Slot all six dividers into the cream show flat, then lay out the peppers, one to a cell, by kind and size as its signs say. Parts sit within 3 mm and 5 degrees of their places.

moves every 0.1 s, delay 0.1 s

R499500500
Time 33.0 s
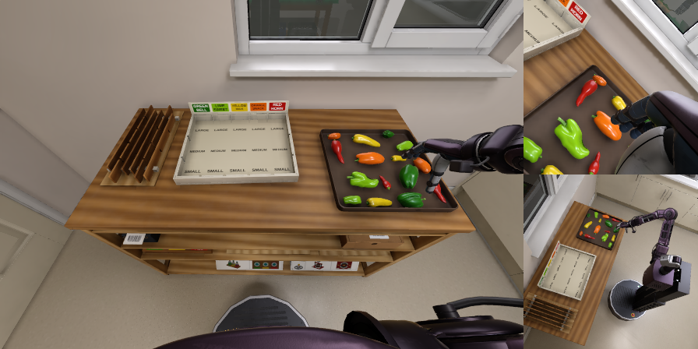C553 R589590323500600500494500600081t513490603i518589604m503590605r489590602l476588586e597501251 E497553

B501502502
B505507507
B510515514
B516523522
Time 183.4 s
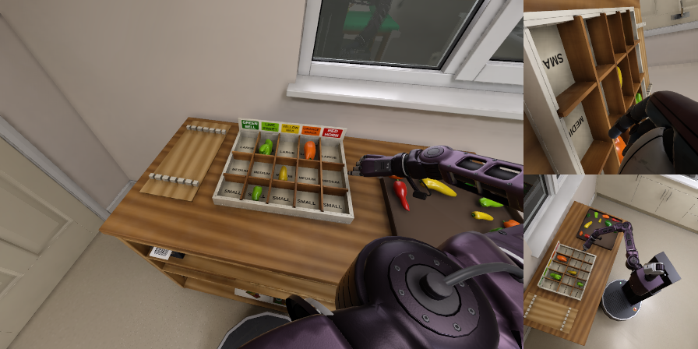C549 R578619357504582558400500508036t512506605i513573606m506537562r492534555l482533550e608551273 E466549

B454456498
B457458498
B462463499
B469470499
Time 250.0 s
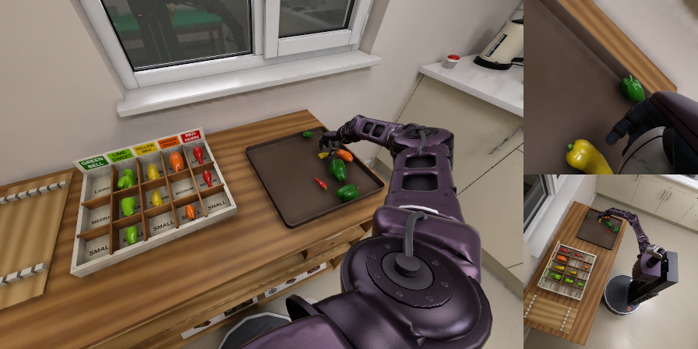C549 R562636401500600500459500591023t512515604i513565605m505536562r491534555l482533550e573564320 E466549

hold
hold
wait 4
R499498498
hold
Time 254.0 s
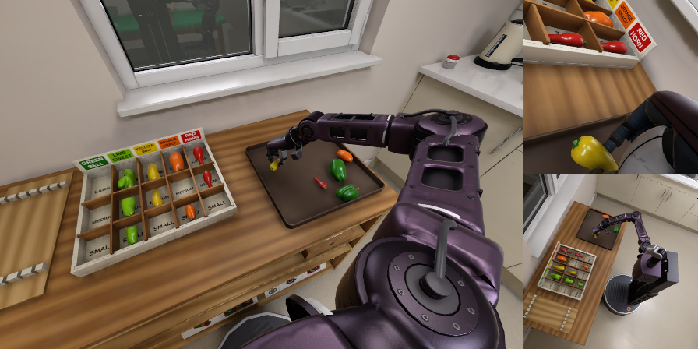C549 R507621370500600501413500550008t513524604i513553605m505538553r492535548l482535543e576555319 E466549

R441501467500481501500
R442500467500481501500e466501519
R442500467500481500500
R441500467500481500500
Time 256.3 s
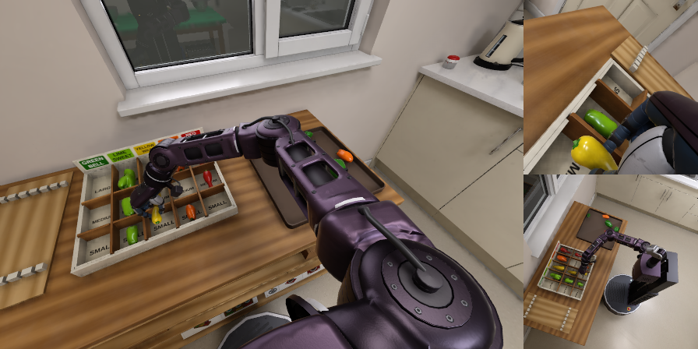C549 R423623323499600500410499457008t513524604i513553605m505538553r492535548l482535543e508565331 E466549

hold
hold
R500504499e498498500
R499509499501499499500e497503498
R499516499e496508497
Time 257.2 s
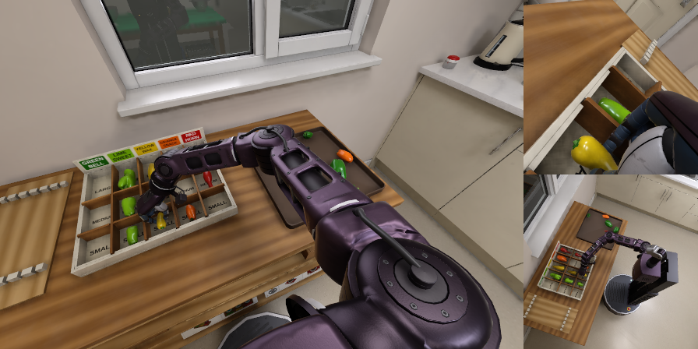C549 R423633323500600500410500456008t513524604i513553605m505538553r492535548l482535543e506569329 E466549

R500513499500499500500
R499506499
hold
hold
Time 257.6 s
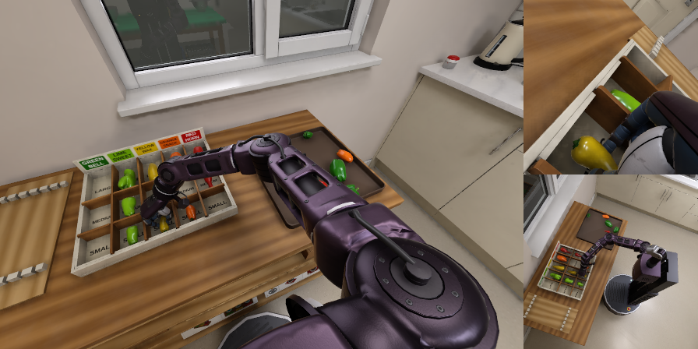C549 R423638324500600500411500455008t513524604i513553605m505538553r492535548l482535543e505573328 E466549

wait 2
Rt501510498i501491498r500501499
Rt500503499i500497499r500501500
R500498499t500499500i500501500r500499500
R500497499t500497500i500503500r500499500
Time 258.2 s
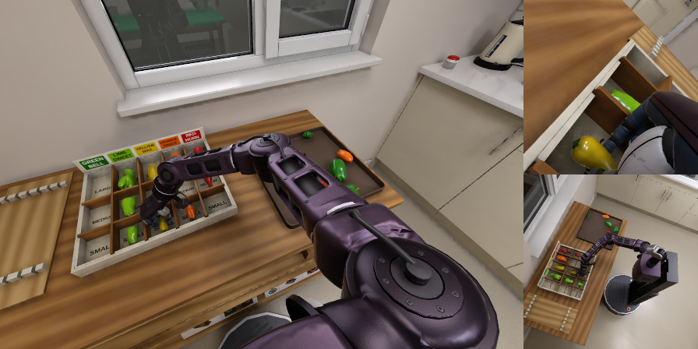C549 R423638324500600500411500455009t513524604i513553606m505538553r492536547l482535543e505573328 E466549

R500496498t500495500i500505500
R500494498t500494500i500507500m500499504r500500503l500500501
R500487499t500496500i500505500m500498506r500499503l501498504
R500478499m500498506r500499506l500499504
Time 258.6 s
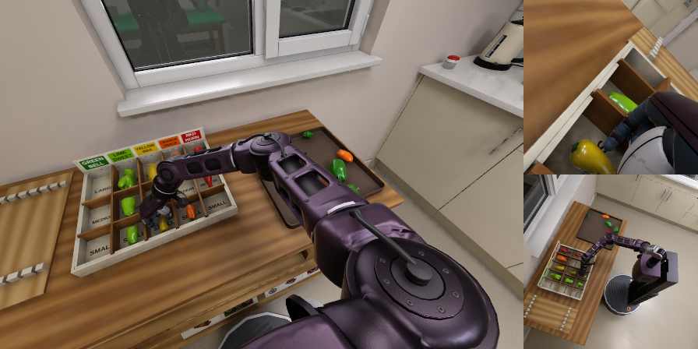C549 R423636323500600500411500455017t512518604i513560606m505537555r492534549l482535544e505572328 E466549

R503468500m500500505l500499502
R510463502501501500500m500501504l500500501e515475510
R528468508503502502500r500500502l501499503e535475513
R547480513505504502500l500500502e554480513
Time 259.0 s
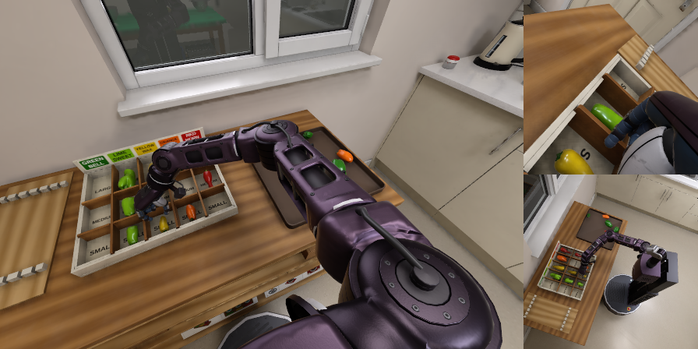C549 R425625324500600500411500455019t512517604i513561606m505536561r492533554l482533547e509565331 E466549

R560492517506505503500t500501500e565486509
R565497518507505503500l500500501
R566500519507505502500r500500501
R565500518507505502500
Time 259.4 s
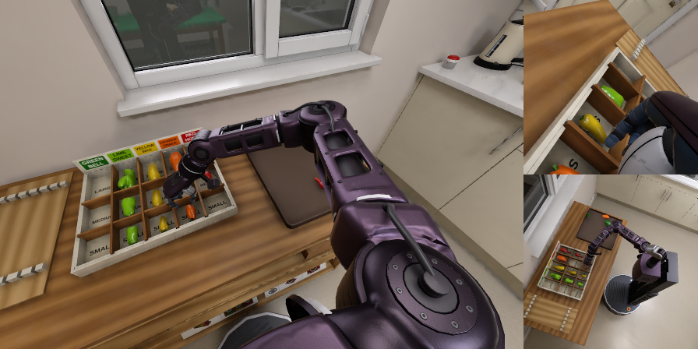C549 R447619331496599509408499461019t512518604i513561606m505536562r492533555l482533549e533559335 E466549

R565501518507505502500
R566501519507506502500e565494478
R566501519507506502500e561493473
R565500519507505502500
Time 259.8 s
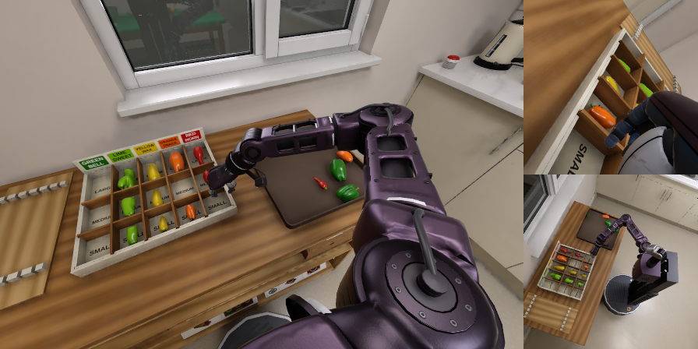C549 R473620339493598519405500468018t512518604i513561606m505536562r492533556l482533550e559557328 E466549

R564500519507505501500
R565500519508506501500
R565501519508506501500
R564501519508505501500
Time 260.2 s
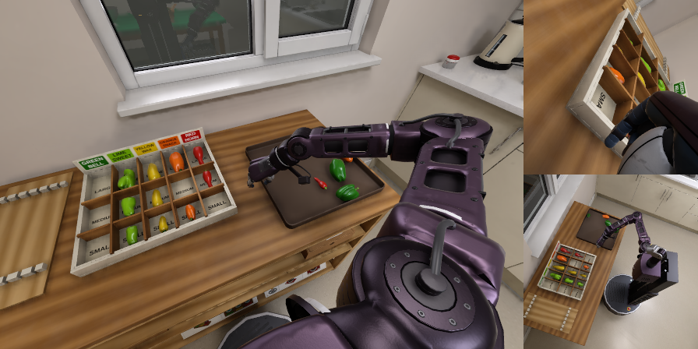C549 R500620348492595530403500476018t512518604i513561606m505536562r492533556l482533550e581555315 E466549

R565501520507505501500
R565501520508505501500
R564501519508506501500
R564501520508506500500
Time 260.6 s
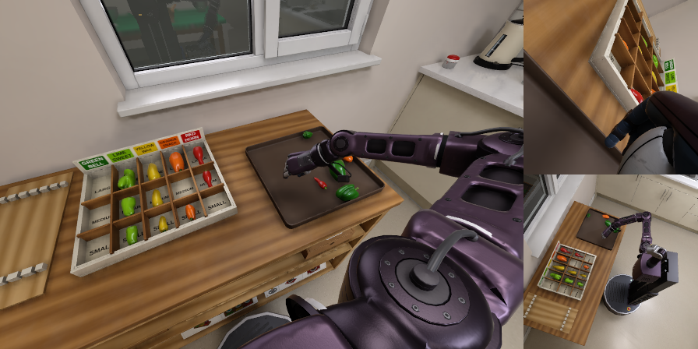C549 R527620357493591540401499483018t512518604i513561606m505536562r492533556l482533550e593552301 E466549

R564500520508505500500
R563500520508505500500
R562501519508505500500
R558501518507505500500
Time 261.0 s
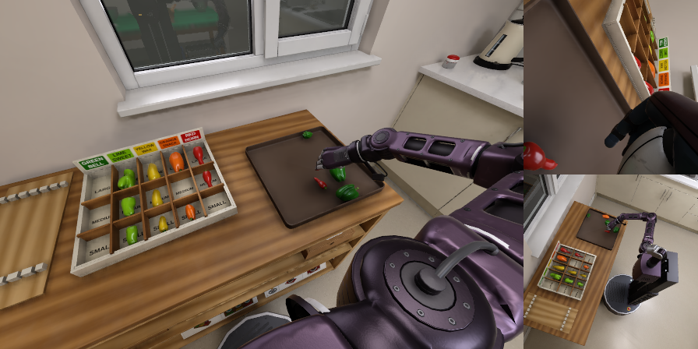C549 R554620365495586551400500491018t512518604i513561606m505536562r492533556l482533550e598552291 E466549

R544500513506504500500e502515494
R529500509
R514500504502501499500
hold
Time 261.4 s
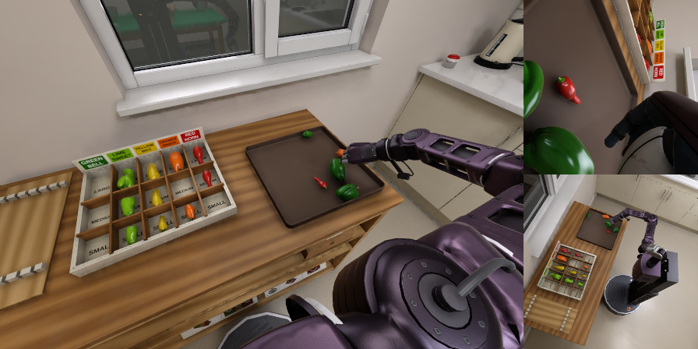C549 R573620371498582558400499497018t512518604i513561606m505536562r492533556l482533550e599556288 E466549

hold
hold
hold
hold
R497499501
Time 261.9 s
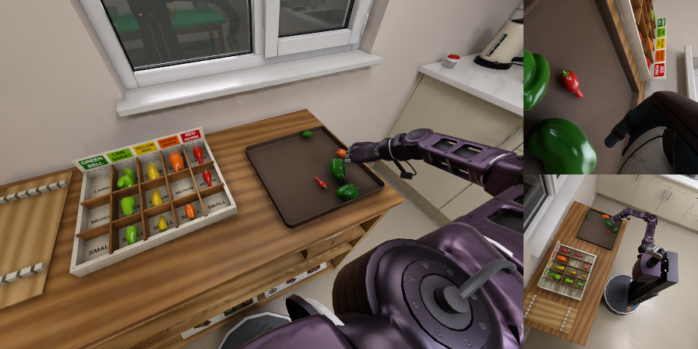C549 R574620371498581558400500497018t512518604i513561606m505536562r492533556l482533550e599556289 E466549

hold
hold
hold
hold
Re500507497
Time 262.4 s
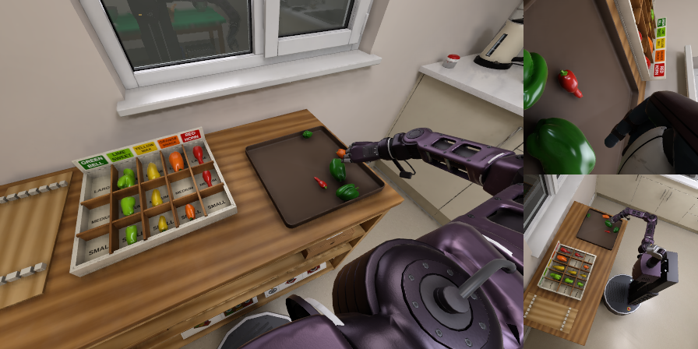C549 R574620372498581558400500497018t512518604i513561606m505536562r492533556l482533550e599556289 E466549

Re500512497
Re500516495
Re500516494
Re499519495
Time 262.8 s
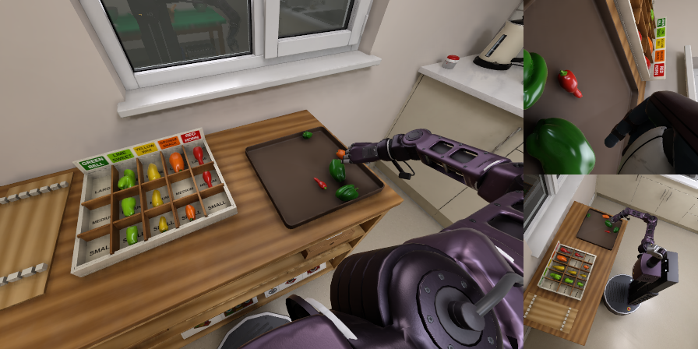C549 R574621372498581558400500497018t512518604i513561606m505536562r492533556l482533550e599561287 E466549

Re498520495
Re497521495
Re495524496
Re494524496
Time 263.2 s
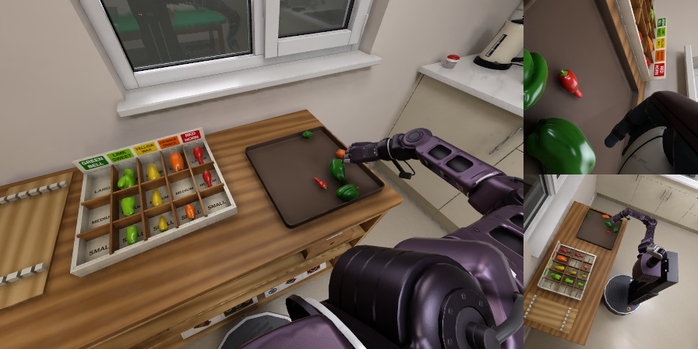C549 R574620372498581558400500497018t512518604i513561606m505536562r492533556l482533550e599568285 E466549

R498500500t500493500i500507500e493523498
R497502501t500481500i500518500e494516502
R495504504500499500500t500481500i500518500e495507505
R494506506e496501509
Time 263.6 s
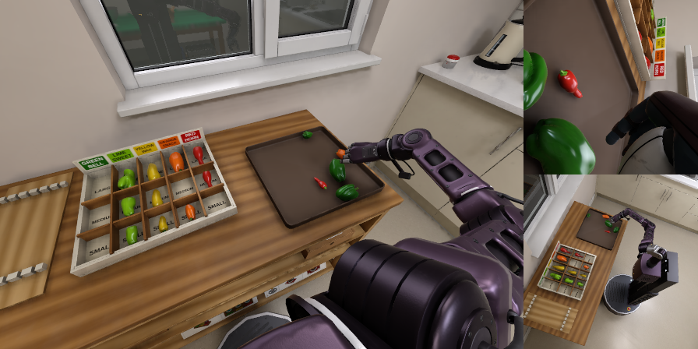C549 R574621372498581558400500497029t512511605i513569606m505536562r492533556l482533550e596577284 E466549

R493507507500498500500e496499510
R492509506
R493513506
R496517503500499500500e490517505
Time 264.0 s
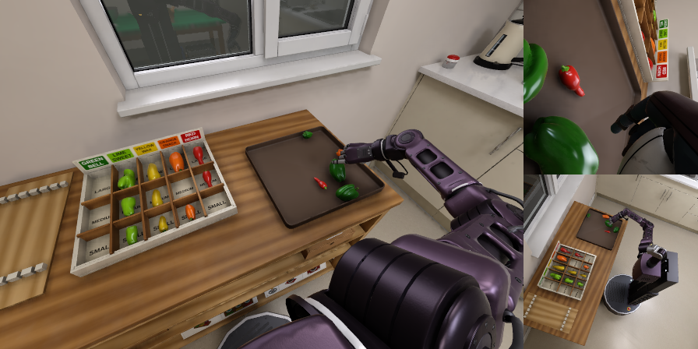C549 R571624375497581558400500495048t512498604i513580606m505536562r492533556l482533550e595577288 E466549

R498520501e483532502
R499520499e483532500
R498516499e486523501
R498509499
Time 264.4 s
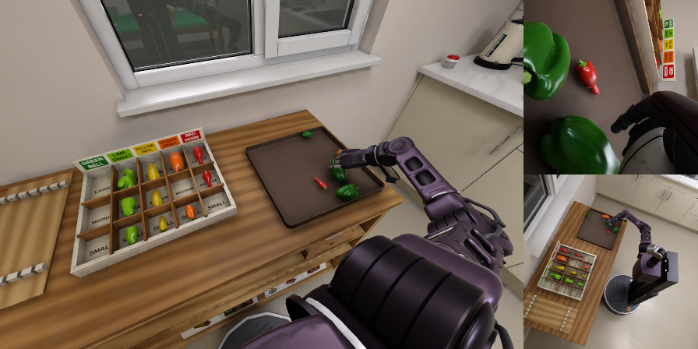C549 R570632376496581558400500494048t512498604i513580606m505536562r492533556l482533550e590587289 E466549

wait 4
Rt500501500
Rt500505500i500496500
Rt500505500
Rt500505500
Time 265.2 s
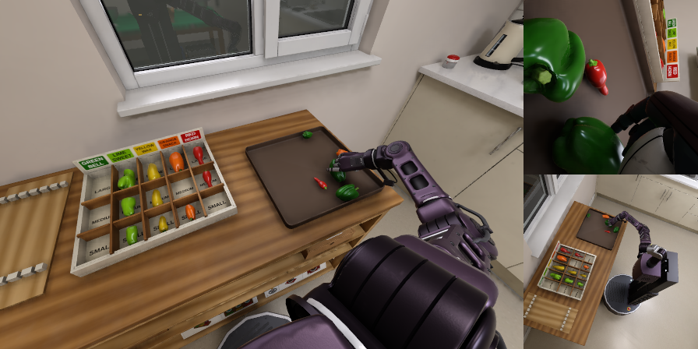C549 R570634376496582558400500494046t513499604i513579606m505536562r492533556l482533550e588590289 E466549

Rt500504500i500497500
Rt500504500i500497500
Rt500504500i500497500
Rt500504500i500497500
Rt500504500i500497500
Rt500503500i500497500
Rt500503500i500497500
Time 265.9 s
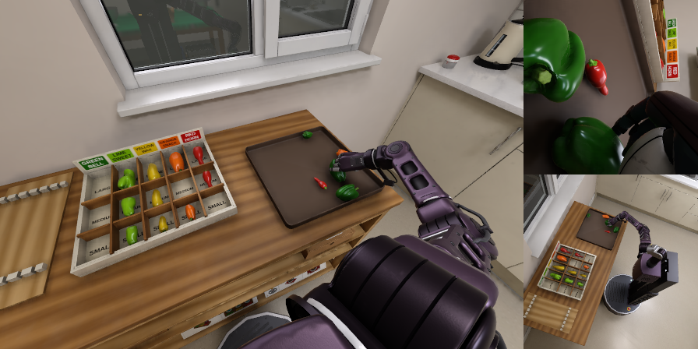C549 R570634376496582558400500494032t512509604i513572606m505536562r492533556l482533550e588590289 E466549

Rt500504500i500496500
Rt500504500
Rt500499500i500500499
Rt500504500i500496500r500501499
Rt501509499i501491499m500500498r500500498l500500498
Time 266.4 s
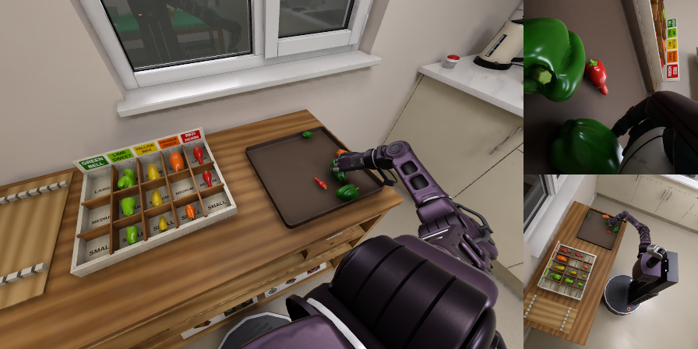C549 R570634376496582558400500494029t512511605i513570605m505536562r492533556l482533550e588590289 E466549

Rt501512498i501488499m500500497r500500497l501500498
R499495500
R499488500t501513498i501487498m500500497r500500498l501501498
R499475499r500500498
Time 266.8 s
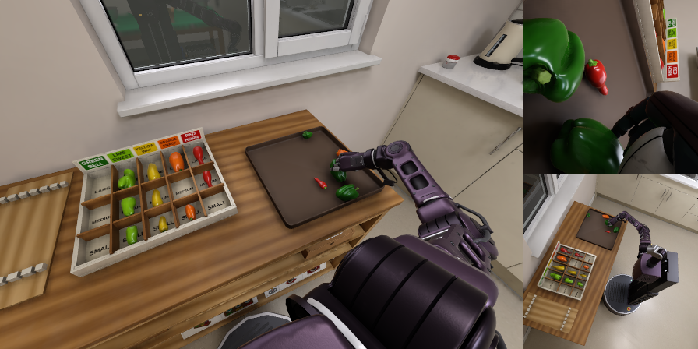C549 R570634376496582558400500494026t513513604i513568605m505537559r492533553l483533548e588589289 E466549

R499462499m500500497r500500498l500500498
R493459500500504500500r500500498l500500498e514477496
R484466501500509500500
R475479505500515500500i501488499m500500498r500500498l500500498
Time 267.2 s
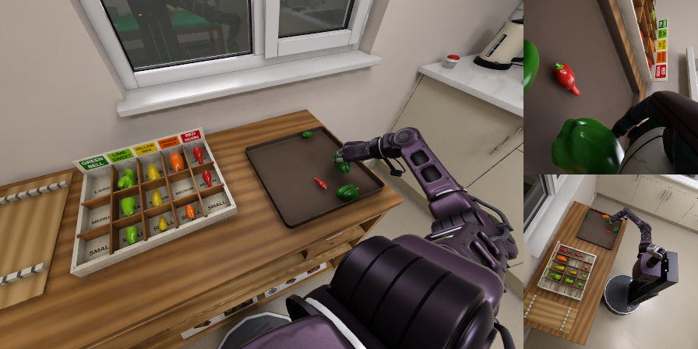C549 R569619376499582558400500498026t513513604i513567605m505537556r492533550l482533545e593581287 E466549

R469490512500521500500
R469497521500521500500e501479515
R476499528501519500500m500501498r499501499l500501499e501451530
R481501533501517500500e494435541
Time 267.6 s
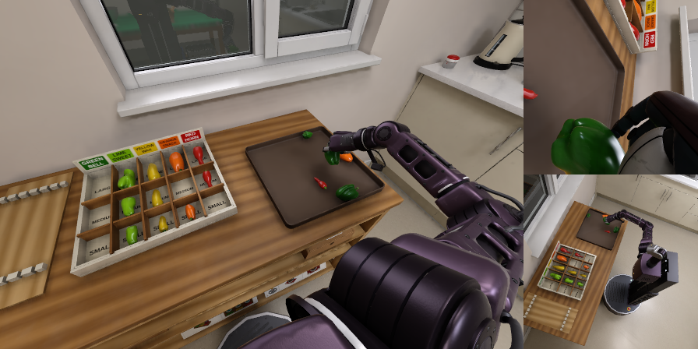C549 R559615380512582556402501521026t513513604i513567605m506537554r492533549l482533544e594577290 E466549

R481503535500516500500
R482502539500515500500
R484501537501513500500r500501499l500501499
R488500527501510500500e473487529
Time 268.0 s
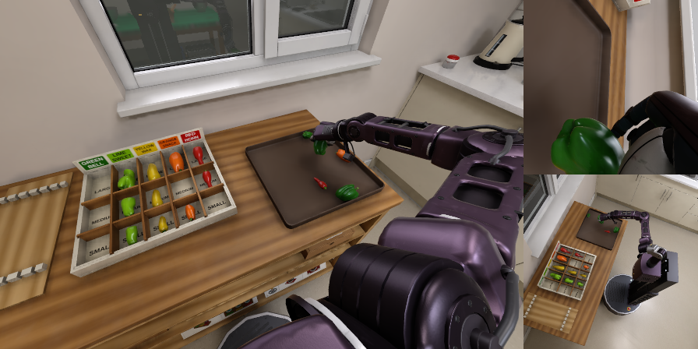C549 R552616395525582552410501543026t513513604i513567605m505538553r491534548l482534543e587553308 E466549

R493499516501506500500e485497516
Re494502506
hold
R500499499
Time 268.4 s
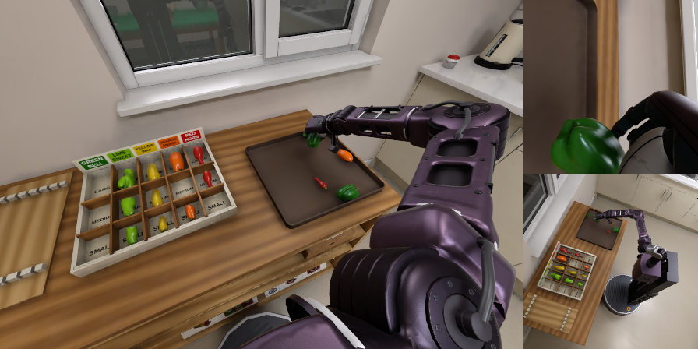C549 R549617403529582550414500551026t513513604i513567605m505538553r492535547l482535542e580549315 E466549

hold
hold
B500500504
B501501512
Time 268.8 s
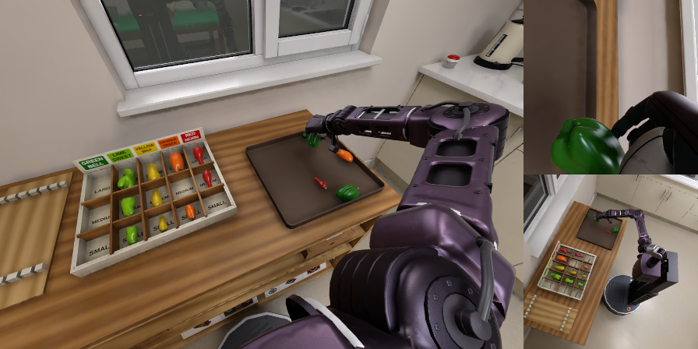C549 R549617403529581550414500551026t513513604i513567605m505538553r492535547l482535542e580549316 E466549

B501502523
B502502533
B502503543
B503504552
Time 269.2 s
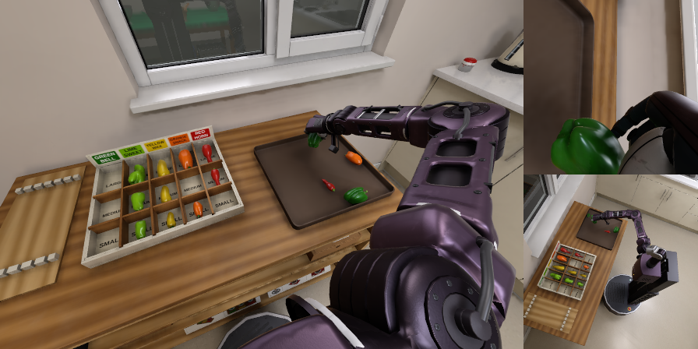C549 R549617403529581550414500551026t513513604i513567605m505538553r492535547l482535542e580549316 E466549

B503504559
B503504566
B503505571
B504506576
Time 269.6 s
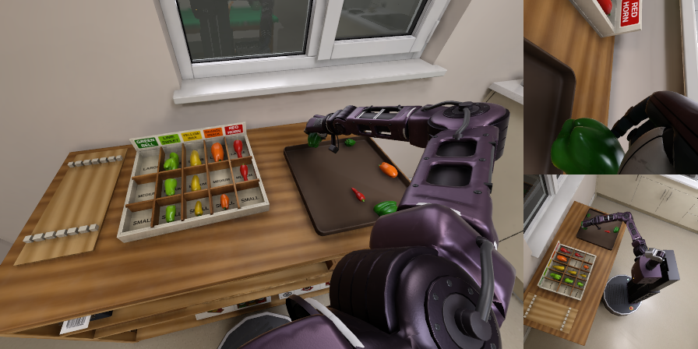C549 R549617403529581550414500551026t513513604i513567605m505538553r492535547l482535542e580549316 E466549

B504506580
B504506583
B504506584
B504506584
